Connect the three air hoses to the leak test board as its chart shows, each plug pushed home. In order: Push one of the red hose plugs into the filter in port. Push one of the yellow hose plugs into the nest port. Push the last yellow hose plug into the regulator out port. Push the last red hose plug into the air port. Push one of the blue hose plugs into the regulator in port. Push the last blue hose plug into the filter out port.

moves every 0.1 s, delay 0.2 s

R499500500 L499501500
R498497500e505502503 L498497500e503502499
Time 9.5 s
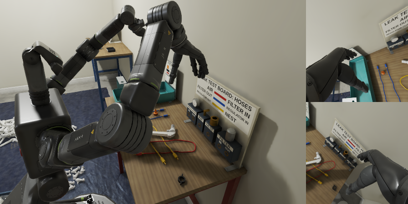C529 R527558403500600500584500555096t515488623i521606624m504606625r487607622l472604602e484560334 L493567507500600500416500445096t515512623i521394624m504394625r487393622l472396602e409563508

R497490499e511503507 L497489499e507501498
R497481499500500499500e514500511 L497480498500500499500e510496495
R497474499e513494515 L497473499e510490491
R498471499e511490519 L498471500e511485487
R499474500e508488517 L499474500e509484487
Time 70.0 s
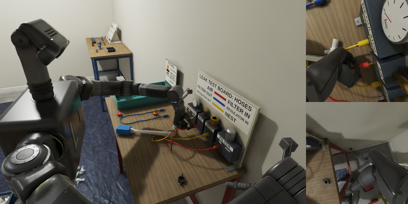C529 R565619333459572556579559482096t515488623i521606624m504606625r487607622l472604602e493587280 L551655451558557442531419450000t518460606i520451607m506455562r490457555l478458551e457613494

L502500501500499500500t502481487i504517487
L501500500500497500500
L501499499501492500500e506497496
L501498498501489500500
L500498498501491500500
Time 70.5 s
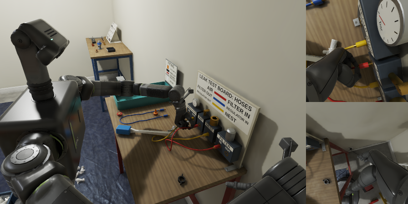C529 R565619333459572556579559482096t515488623i521606624m504606625r487607622l472604602e493587280 L553655451559557443532419451000t518460606i520450607m506455562r490457555l478458551e458613493

hold
hold
L500500500
hold
L502500501
L504500502
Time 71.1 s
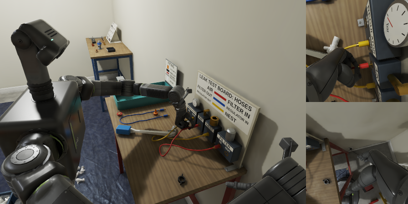C529 R565619333459572556579559482096t515488623i521606624m504606625r487607622l472604602e493587280 L553654451565558451537420453000t518460606i520450607m506455562r490457555l478458551e459612493

L507500503500499499500
L509500504
L509501505
L509500506
L510500507
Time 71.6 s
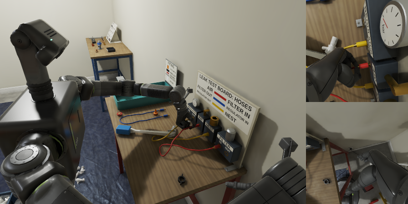C529 R565619333459572556579559482096t515488623i521606624m504606625r487607622l472604602e493587280 L555654452565558451537419454000t518459606i520450607m506455562r490457555l478458551e460612492

L509499507
hold
hold
hold
L501499501t503484489i504515489m500500501r500500501l500500501
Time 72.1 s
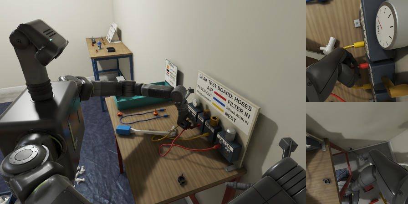C529 R565619333459572556579559482096t515488623i521606624m504606625r487607622l472604602e493587280 L556654452565558451537419453000t518459605i520450606m506455562r490457555l478458551e461612491

L497499498t501494496i501504496m500500504r500503503l500500503
L496499497t500505500i499491500m500501509r500504506l501502506
Lt500510502i498486501m500501507r500502509l501502507
L494497501t500512504i498486502l501502505
L491493502t500509501i498489501m500500502l501501503
L488489505t500503500i500497501m500500502r500500502l500500501
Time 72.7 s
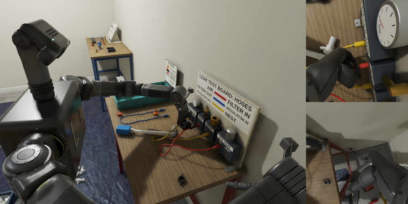C529 R566619333459572555579559482096t515488623i521606624m504606625r487607622l472604602e493587280 L556654452565558451537419454000t517463606i519443606m507456570r490460561l478460556e460613492

L486486507m500500504l500500501
L484486509t500498499
L483485513i500501500
L479482525500502501500e485488516
L475477539500504503500e480483521
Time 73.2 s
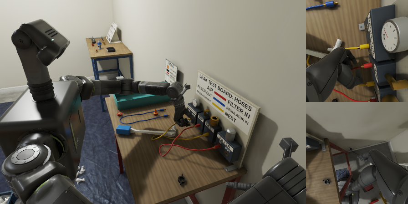C529 R565619333459572556579559482096t515488623i521606624m504606625r487607622l472604602e493587279 L551649454565558451537419454010t518471607i518435608m506456574r490460566l478461559e457611496

L473476552502508507500
L473479558503511511500i500501500
L474483559506513515500
L473487557510512518500
L469494553517508518500
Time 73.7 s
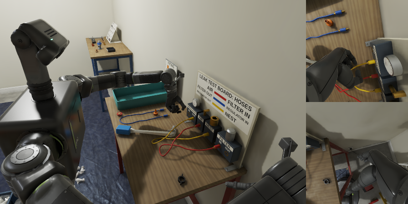C529 R565619333459572555579559482096t515488623i521606624m504606625r487607622l472604602e493587280 L539639474556564447539423449008t517469606i518436608m507456574r490460566l478461559e447603505

L466501547524503515500
L466509535530498509500
L469515522534495504500e491498505
L472521509535494500500e495504502
L475526500535494498500e499509499
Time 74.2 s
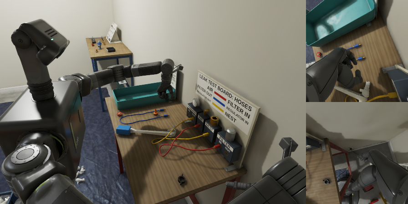C529 R565619333459572555579559482096t515488623i521606624m504606625r487607622l472604602e493587280 L523638499531588465549454426008t517469606i518437608m507456574r490460566l478461559e443597509

L476537492530496498500e505517495
L477543487523498499500e506521493
L483539488513500501500e507519492
L490528492
L496515497501500500500
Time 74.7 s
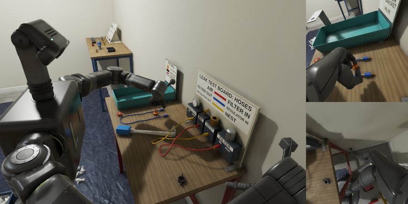C529 R565619333459572555579559482096t515488623i521606624m504606625r487607622l472604602e493587280 L511652502533593517555496417008t517469606i518437608m507456574r490460566l478461559e440602509

hold
hold
hold
hold
hold
L503505500
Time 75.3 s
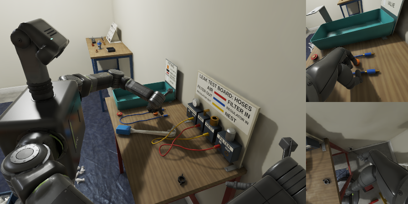C529 R565619333459572555579559482096t515488623i521606624m504606625r487607622l472604602e493587280 L509660500533592521555500416008t517469606i518437608m507456574r490460566l478461559e441605508

L508512501
L511520501
L510523501
L507523500
L503518500
L500510499
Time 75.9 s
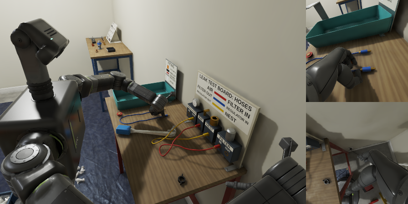C529 R565619333459572555579559482096t515488623i521606624m504606625r487607622l472604602e493587280 L513666501533592521555500416008t517469606i518437608m507456574r490460566l478461559e444608506

L499504500
hold
Lt500498500i500503500
Lt500496500i500505500
hold
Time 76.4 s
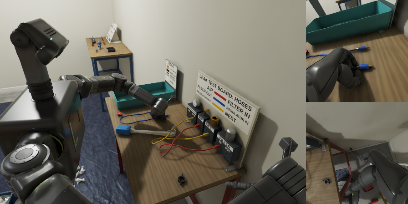C529 R565619333459572556579559482096t515488623i521606624m504606625r487607622l472604602e493587280 L514671501533592522555500416008t518469606i518437608m507456574r490460566l478461559e444610505

Lt500496500i501505500
Li501504501
Li501504501
Lt499498500i500504500
Lt500498501i500505500
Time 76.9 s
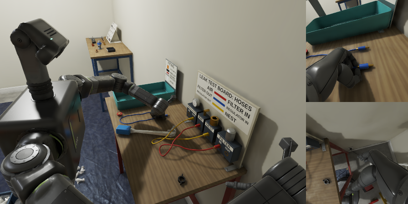C529 R565619333459572556579559482096t515488623i521606624m504606625r487607622l472604602e493587280 L514671501533592521555500416000t518464606i519444608m507456574r490460566l478461559e444610505

Lt499497500
Lt500496500i501505499
Lt499500499i500501499
Lt500493496i501508495m500500498r500500499l501500499
Lt501485491i503514490m500500497r500500497l501500497
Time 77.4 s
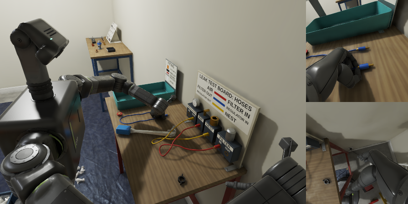C529 R565619333459572556579559482096t515488623i521606624m504606625r487607622l472604602e493587280 L514671501533592522555500416000t518463607i519446609m507456574r490460566l478461559e444610505

Lt502480487i504519486
Lt502481488m500500497r500500497
Li504518487m500500497r500500497l500500498
Lm500500497l501500498
Lm500500497r500500497l501499498
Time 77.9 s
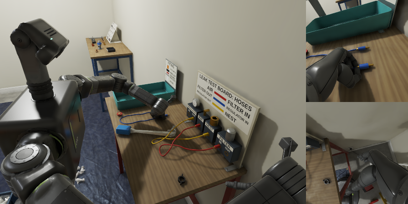C529 R565619333459572555579559482096t515488623i521606624m504606625r487607622l472604602e493587280 L514671501533592522555500416000t519462605i519447607m507456571r490460563l479461557e444610505

Lm500500497r500499497l500499498
Lm500500497l500500498
L499500498m500500497r500499497l500500498
L499497498m500500497l500499498
L499491499r500499498
L499484500t501486492i503515491m500499498l500499499
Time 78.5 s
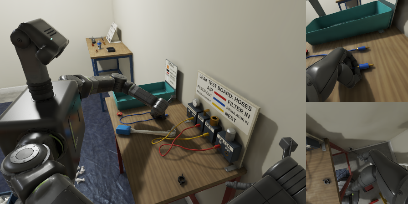C529 R565619333459572555579559482096t515488623i521606624m504606625r487607622l472604602e493587280 L514671501533592522555500416000t519462605i519447607m507456566r490459558l479460553e444610505

L498479500t500490495i502511494m500499498r500499498l500499499e504489502
L498475499t500492496i502509495l500499499
L500466496497500497500r499499499
L503455492492500493500r499499500
L505454487486500487500
